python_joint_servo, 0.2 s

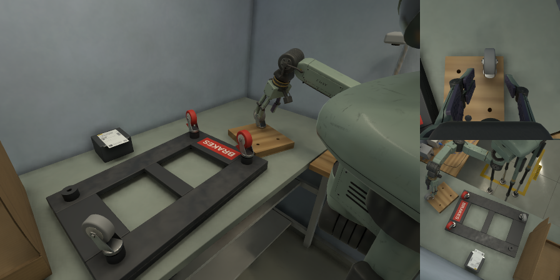R joints 65 100 -69 92 -89 88 -156, 811 -157 123, 41 3 -91, 8 -100 0, 62. Torso joints 572. Base. Camera 18 380 511, 82 -29 -50, -34 -94 -1
arm.servo_j([1.137, 1.745, -1.204, 1.603, -1.556, 1.540, -2.714])
arm.gripper.move(0.062)
torso.move(0.572)
base.move(0.000, 0.000, 0.000)

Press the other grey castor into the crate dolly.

arm.servo_j([1.118, 1.704, -1.256, 1.602, -1.606, 1.489, -2.712])
